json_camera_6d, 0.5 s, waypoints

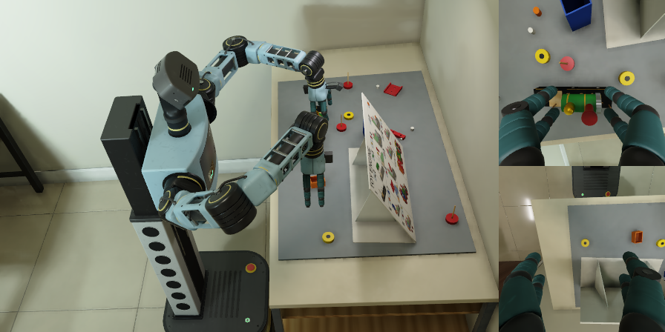R 181 51 1494, 12 68 72, 6 -73 68, 112, tips 19 -66 131, 19 66 131, -19 66 131, -19 -66 131. L 268 -202 1934, 28 63 73, -23 78 -59, 65, tips 19 39 131, 19 -42 131, -19 -42 131, -19 42 131. Base. Camera 2213, -13 -68 -72
{"right": {"position": [0.181, 0.051, 1.494], "rotation": [-0.991, 0.042, 0.129, 0.057, -0.732, 0.679], "gripper": 0.112, "thumb": [0.019, -0.066, 0.131], "index": [0.019, 0.066, 0.131], "middle": [-0.019, 0.066, 0.131], "ring": [-0.019, -0.066, 0.131]}, "left": {"position": [0.268, -0.202, 1.934], "rotation": [0.932, 0.007, -0.361, -0.233, 0.776, -0.586], "gripper": 0.065, "thumb": [0.019, 0.039, 0.131], "index": [0.019, -0.042, 0.131], "middle": [-0.019, -0.042, 0.131], "ring": [-0.019, 0.042, 0.131]}, "base": [0.000, 0.000, 0.000]}

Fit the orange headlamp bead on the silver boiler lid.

{"right": {"position": [0.181, 0.051, 1.494], "rotation": [-0.991, 0.043, 0.130, 0.057, -0.732, 0.679], "gripper": 0.112, "thumb": [0.019, -0.066, 0.131], "index": [0.019, 0.066, 0.131], "middle": [-0.019, 0.066, 0.131], "ring": [-0.019, -0.066, 0.131]}, "left": {"position": [0.386, -0.233, 1.969], "rotation": [0.668, -0.291, -0.685, -0.295, 0.741, -0.603], "gripper": 0.032, "thumb": [0.019, 0.024, 0.131], "index": [0.019, -0.024, 0.131], "middle": [-0.019, -0.024, 0.131], "ring": [-0.019, 0.024, 0.131]}, "base": [0.000, 0.000, 0.001]}
